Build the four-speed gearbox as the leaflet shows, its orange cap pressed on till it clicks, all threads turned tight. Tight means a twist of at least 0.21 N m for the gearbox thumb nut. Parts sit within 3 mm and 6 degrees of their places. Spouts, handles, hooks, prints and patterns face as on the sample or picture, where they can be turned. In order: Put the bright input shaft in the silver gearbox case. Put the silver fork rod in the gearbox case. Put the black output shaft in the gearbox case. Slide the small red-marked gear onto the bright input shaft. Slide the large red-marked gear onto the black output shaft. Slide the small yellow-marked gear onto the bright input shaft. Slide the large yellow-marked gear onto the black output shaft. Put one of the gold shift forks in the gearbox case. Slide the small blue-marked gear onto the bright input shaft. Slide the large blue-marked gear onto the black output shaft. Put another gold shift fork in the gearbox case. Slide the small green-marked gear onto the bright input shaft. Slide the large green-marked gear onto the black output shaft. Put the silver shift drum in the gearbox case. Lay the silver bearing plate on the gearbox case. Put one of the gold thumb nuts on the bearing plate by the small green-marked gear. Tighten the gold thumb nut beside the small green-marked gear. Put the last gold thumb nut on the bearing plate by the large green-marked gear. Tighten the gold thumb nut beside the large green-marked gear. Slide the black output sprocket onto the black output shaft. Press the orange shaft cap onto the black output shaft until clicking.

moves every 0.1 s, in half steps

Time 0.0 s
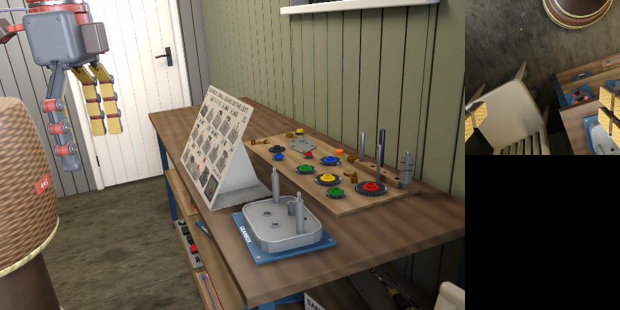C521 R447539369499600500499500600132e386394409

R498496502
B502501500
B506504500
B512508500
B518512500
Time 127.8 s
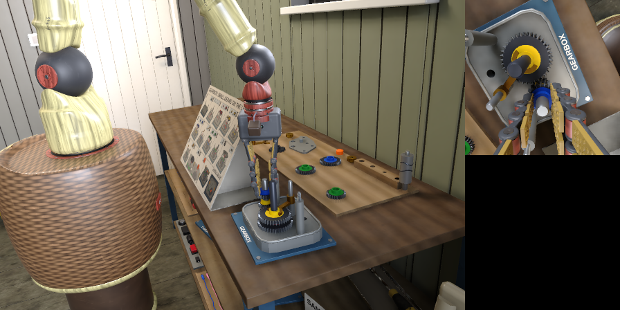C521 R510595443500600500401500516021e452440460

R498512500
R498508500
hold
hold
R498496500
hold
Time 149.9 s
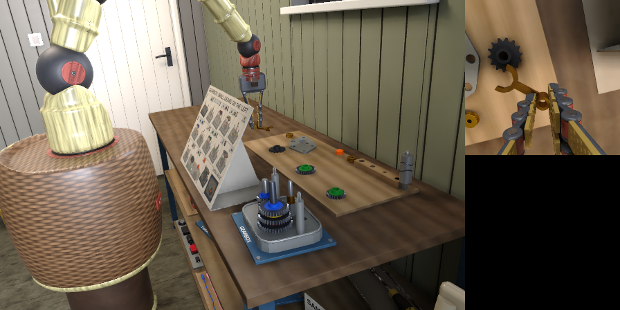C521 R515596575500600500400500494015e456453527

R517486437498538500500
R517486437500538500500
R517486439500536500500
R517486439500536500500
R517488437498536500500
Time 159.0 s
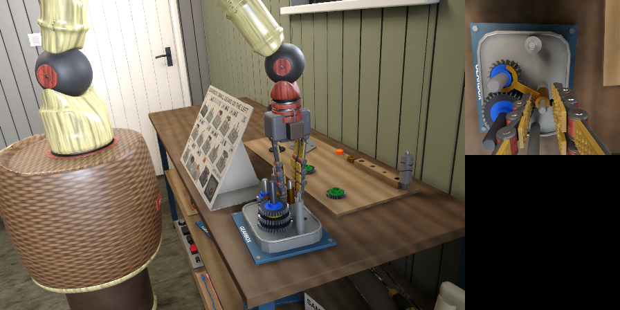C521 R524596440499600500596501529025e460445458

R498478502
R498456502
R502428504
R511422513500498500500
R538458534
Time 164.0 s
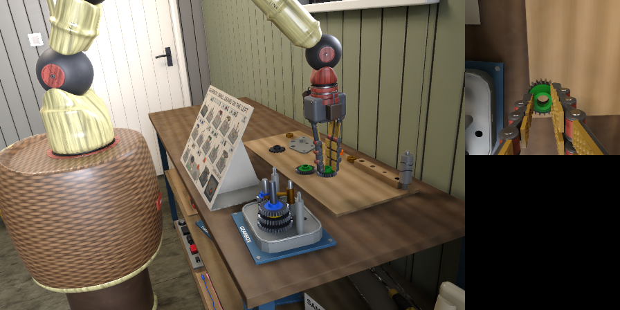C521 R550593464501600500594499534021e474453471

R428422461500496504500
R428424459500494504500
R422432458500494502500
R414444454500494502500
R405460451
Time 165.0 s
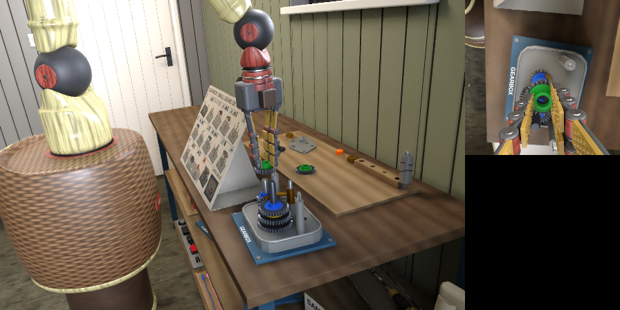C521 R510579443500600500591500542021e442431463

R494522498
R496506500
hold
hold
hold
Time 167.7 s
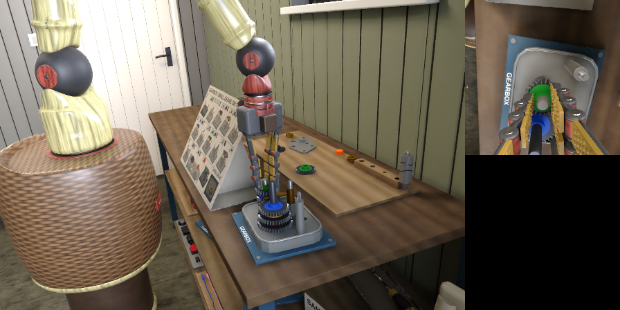C521 R510592444500600500591500542021e450438461

hold
R498500500
hold
hold
R498496500
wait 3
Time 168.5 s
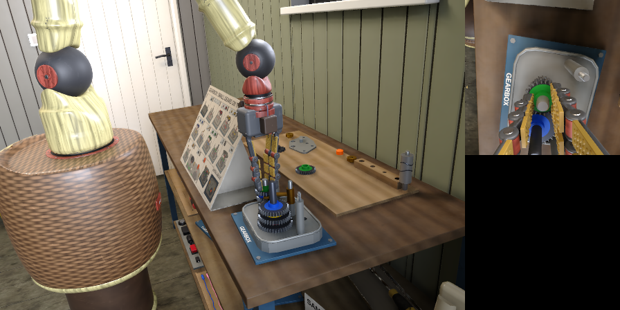C521 R510592444500600500591500542021e450438460

R498498500500500500510
hold
hold
hold
hold
hold
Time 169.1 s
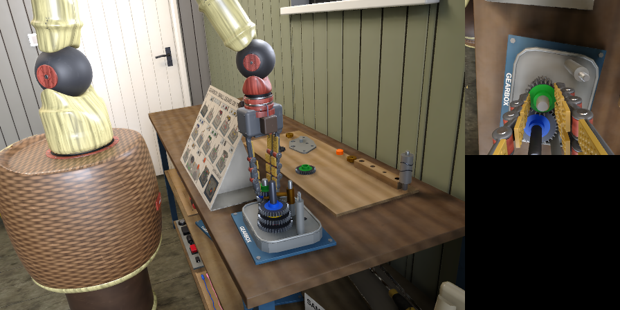C521 R510592444500600500591500542031e450438460

R498490500
R498474500
R500452502
R506430506
R525426515
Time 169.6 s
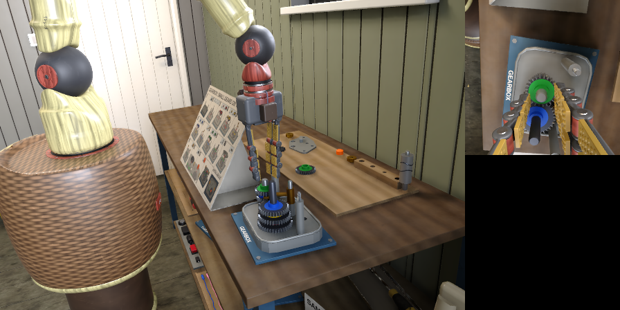C521 R511583444500600500591500542031e445434462

R556452531500502500500
R576484548
R581506562
R572516573502502500508
R554516583
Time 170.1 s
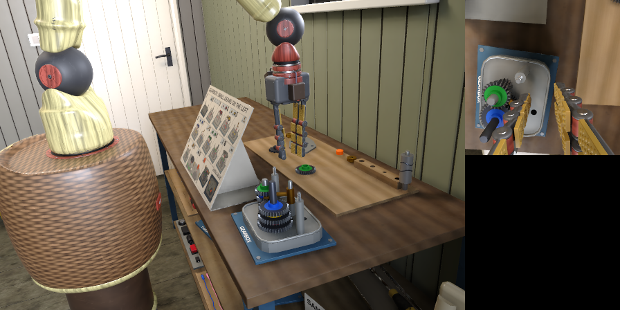C521 R529580458499600499591501541031e454437468

R539514592
R531514597
R527516599502502498500
R527518599
R527518599
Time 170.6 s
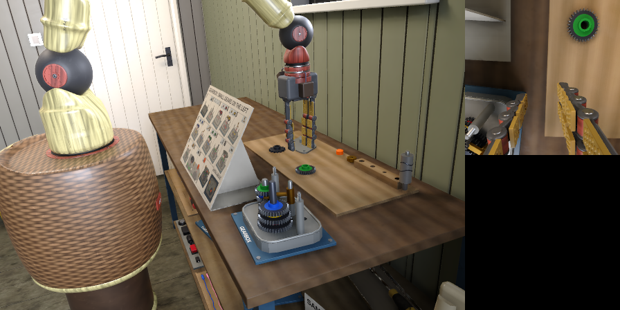C521 R539584484499600499592501539039e462443480

R527516597502502498500
R527518597
R527524595
R522538581
R515560551502502500500
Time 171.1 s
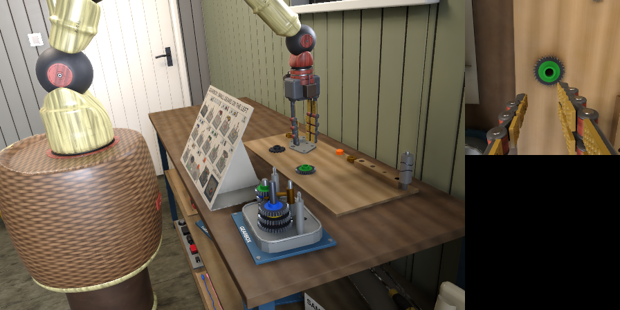C521 R547592509500600499592501539039e470451493

R505570524
R500560506
R498536498
R496514496
hold
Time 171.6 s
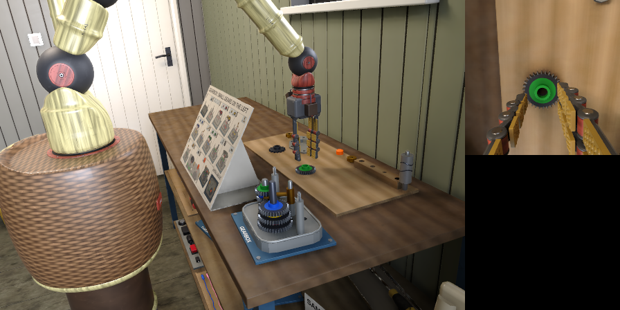C521 R548605513499600500593501538039e476460496

hold
hold
hold
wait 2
R498494496
hold
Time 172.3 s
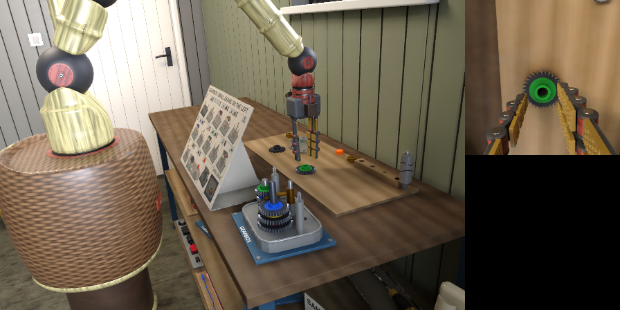C521 R548605512500600500593500538039e476459495

hold
hold
R498508500
R498520500
R498526500
R498524500
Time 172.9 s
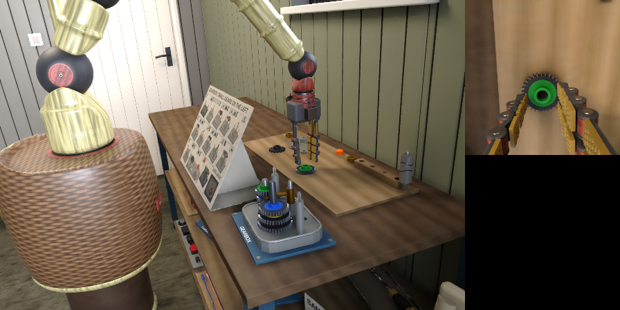C521 R548609513500600500593500538039e478462496

R498522498
R498518498
hold
R496500498
R498496498
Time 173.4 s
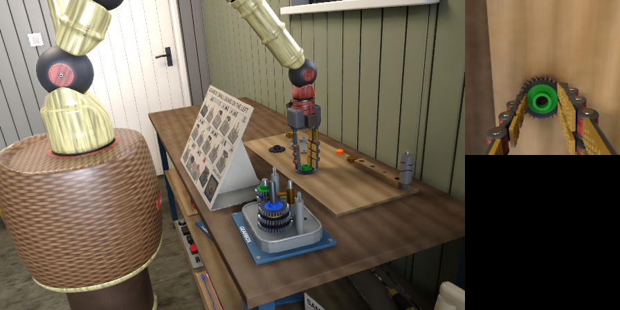C521 R548613513500600500593500538039e479465496

R498496498500500498472
hold
hold
hold
hold
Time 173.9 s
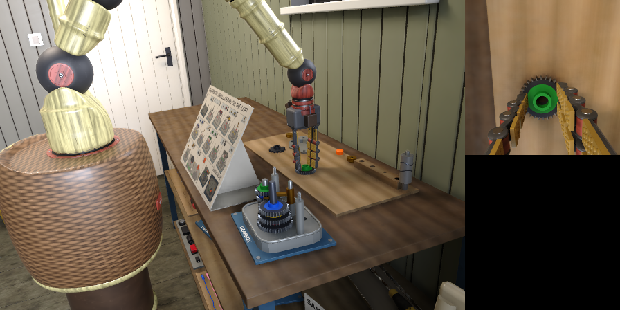C521 R548613513501600500593500538035e479464496

hold
hold
hold
hold
hold
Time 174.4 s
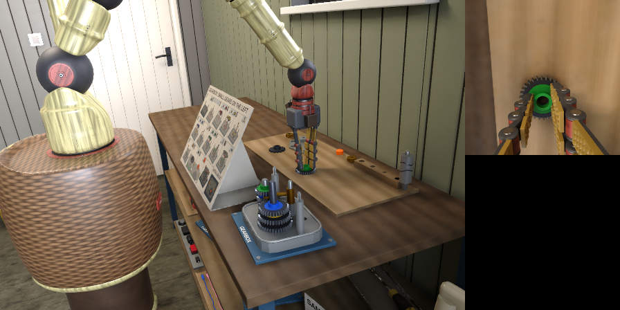C521 R548613513500600500593500538021e479465496

hold
hold
R498476496
R494452490
R487428471
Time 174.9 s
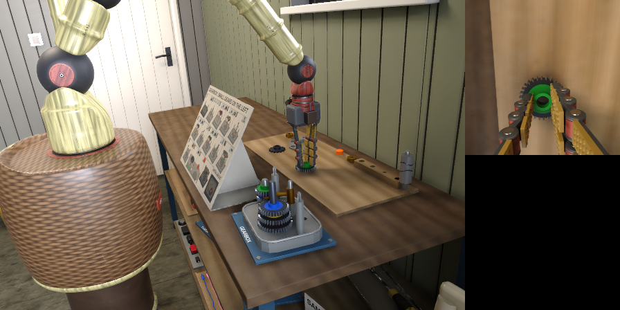C521 R547609512501600500593499538021e477461495

R477416447500502502500
R468420427
R464430416500502502500
R462438410
R461438408498502500500
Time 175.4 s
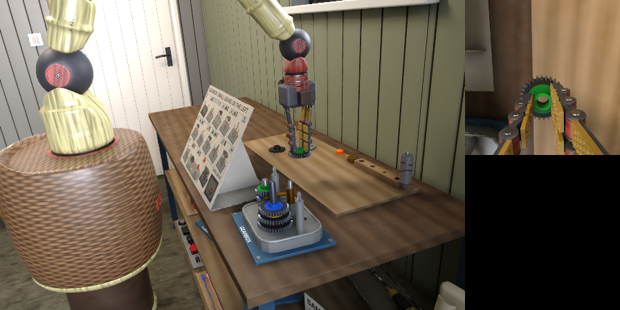C521 R539590493500600501593499537021e465446484

R459442406498502500500
R459446406498502502500
R459452402498502502500
R459460398
R457468396500502500500
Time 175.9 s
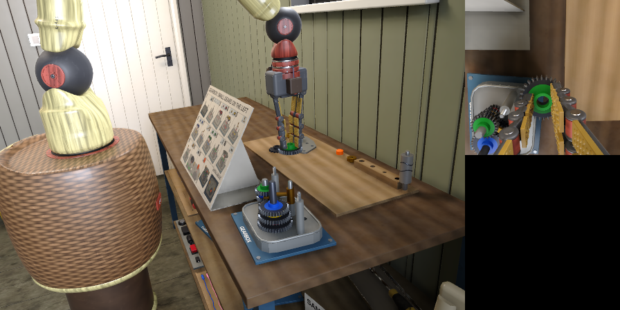C521 R529578468500600500594500535021e452435472

R457474396
R455482394498502502500
R455488394
R457490396498502500500
R461492404498502500500
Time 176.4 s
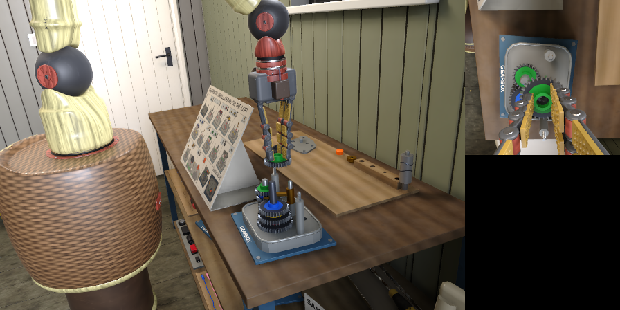C521 R517574440500600501594499533021e444432461

R471506433
R484520463
R493518486
R498504498
hold
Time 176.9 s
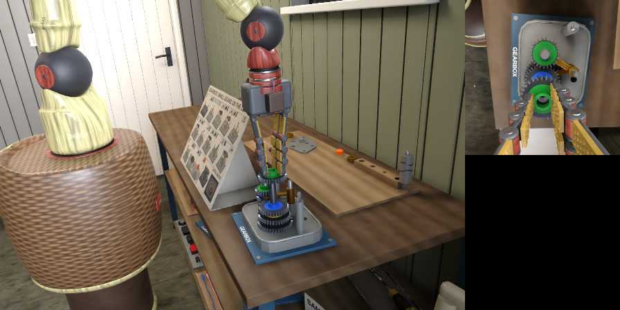C521 R513577430500600500594500533021e444433457

hold
R496494500500502500500
R498496500
R500500502
R498504502500498498500
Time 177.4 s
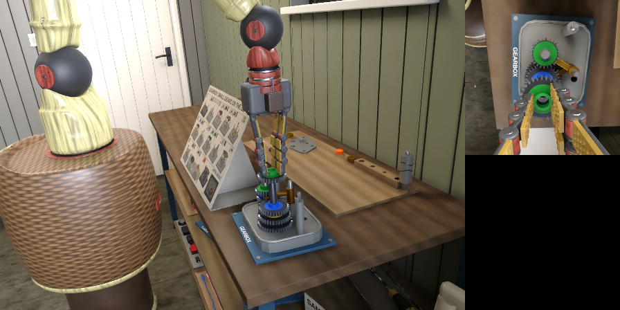C521 R513577430500600500595500532021e444433457

R498508502
R496508500
R496508500
R498508500
R500506502
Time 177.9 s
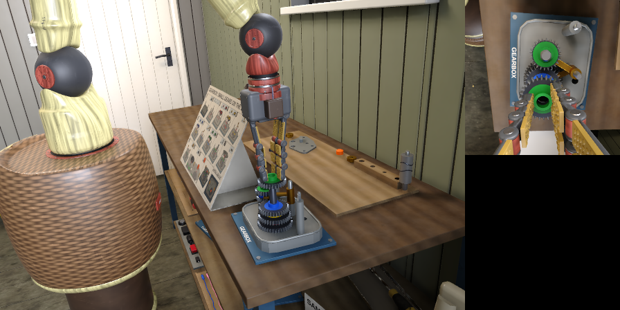C521 R513581430500600500594500533021e446434456

R498502502498500500500
hold
hold
hold
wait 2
R498494502
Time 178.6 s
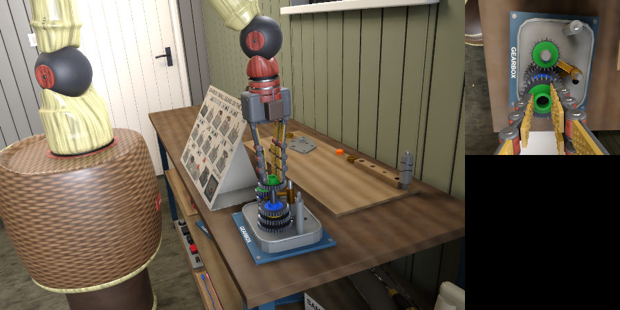C521 R513582430500600499594500533021e446435456

R498494504
hold
hold
hold
R498510500
R498526500
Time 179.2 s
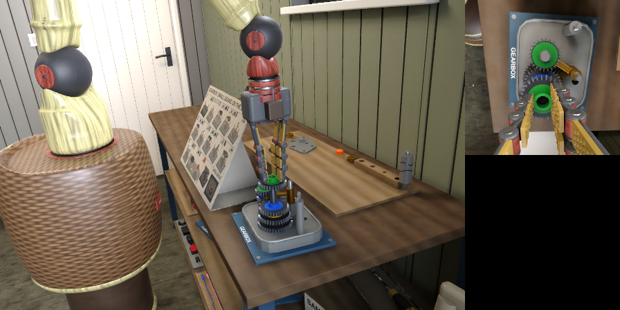C521 R513582431500600499594500533021e447435456

R498534502
R500530502
R498522502
R498516502
R498512502
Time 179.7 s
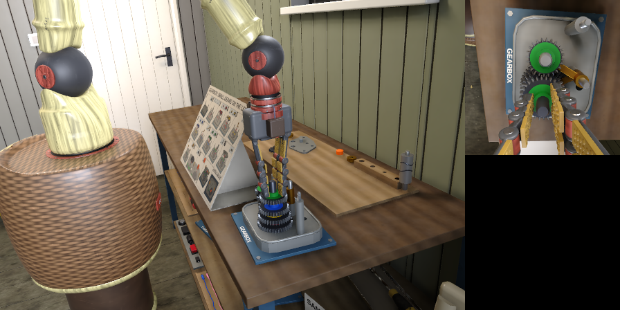C521 R513591431500600499594500533021e451439455

R498510502
R498506502
hold
hold
R498496502
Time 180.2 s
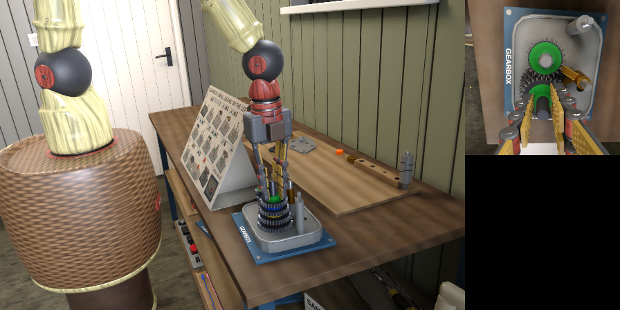C521 R513592431500600499594500533021e452440454

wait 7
R498496502500500500510
hold
hold
hold
hold
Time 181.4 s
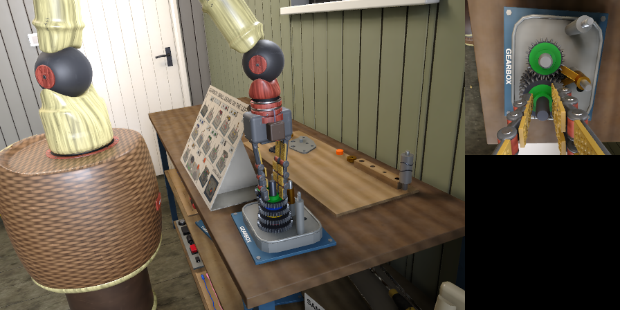C521 R513592431500600499594500533027e452440454

hold
R498494500
R498478500
R498458502
R498432502500502500500
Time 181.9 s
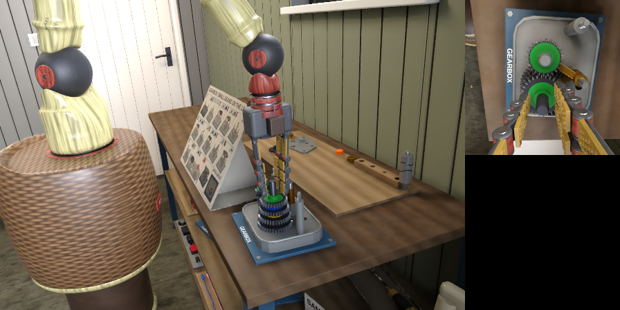C521 R513588431500600499594500533031e450438455

R504418504502504500500
R527418513502512500500
R555432523500518500500
R580462534500518502500
R594490541500518502514
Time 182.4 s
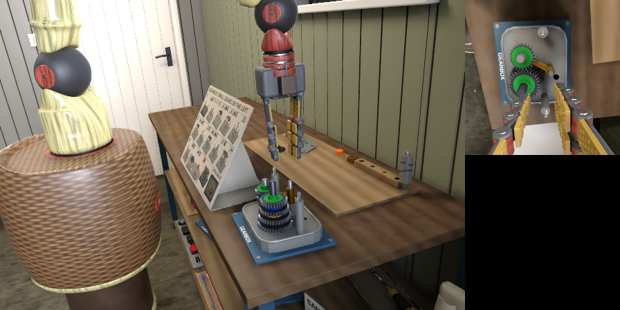C521 R524570435500600499598500522031e448433460

R598502541500518500500
R598500541502516498500
R596498541502516498500
R594498541500516498500
R596500541500516498500
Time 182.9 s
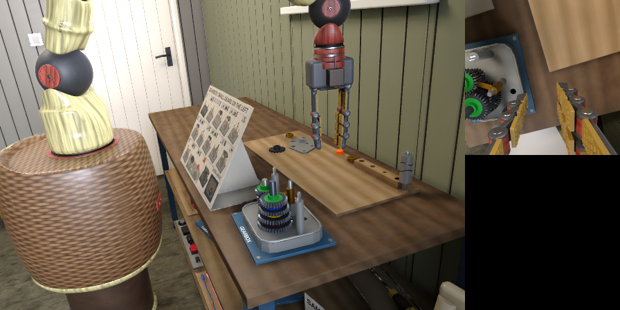C521 R551571446499600499600501506042e465443463

R598500541502516498500
R598502539502516498500
R596500539500516496500
R596500539500516496500
R596498541500516498500
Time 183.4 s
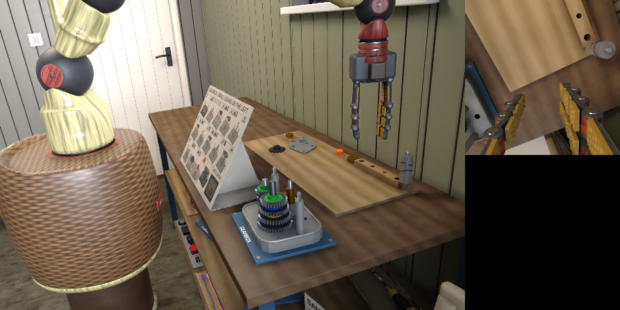C521 R578572457499600500600501491045e483459467

R596500539502516498500
R594504539502516498500
R584516534500514498500
R567530529500512498500
R539538516500508496500
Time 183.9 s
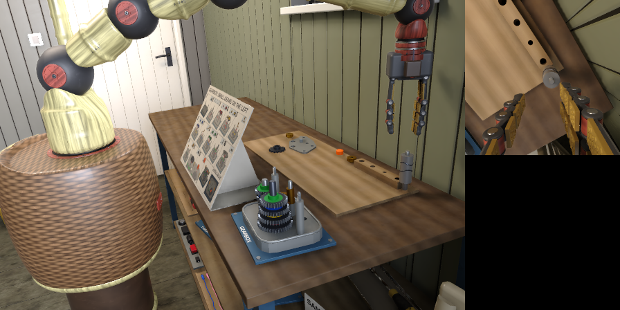C521 R603576468499600500597501477045e500485472

R514536505
R500518498
hold
hold
hold
